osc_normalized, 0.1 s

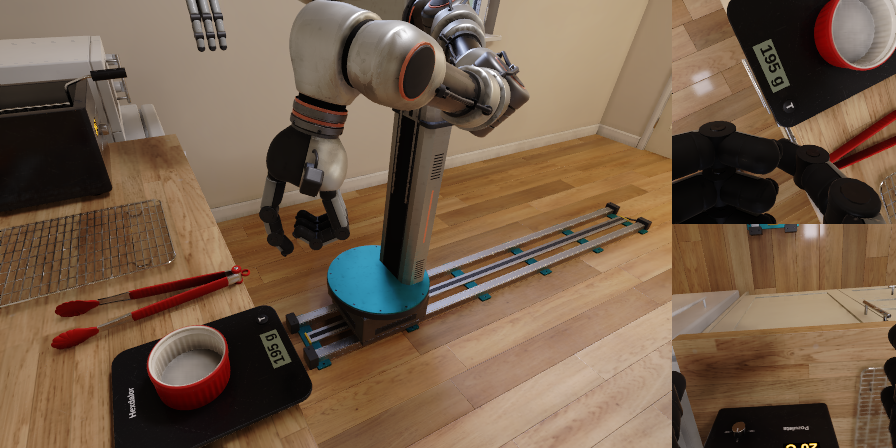R 577 42 302, 0 0 -100, 0 100 0, 126, tips 0 -75 145, 23 74 147, 0 74 147, -23 74 147. L 628 655 155, 28 1 -96, 85 -46 24, 0, tips 0 0 145, 23 -11 108, 0 -12 109, -23 -11 108. Base. Camera 763 1035 451, -39 -73 -56, -89 46 2

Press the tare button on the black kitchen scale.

[0.000, 0.000, 0.000, 0.000, 0.000, 0.000, -1.00, 0.000, 0.000, 0.000, 0.000, 0.000, 0.000, 0.000, 0.000, 0.000, 0.000, 0.000, 0.000, 0.059, 0.034, -0.055, -0.010, -0.025, 0.074, 1.00, 0.000, 0.000, 0.000, 0.000, 0.000, 0.000, 0.000, 0.000, 0.000, 0.000, 0.000, 0.000, 0.000, 0.000, 0.000]
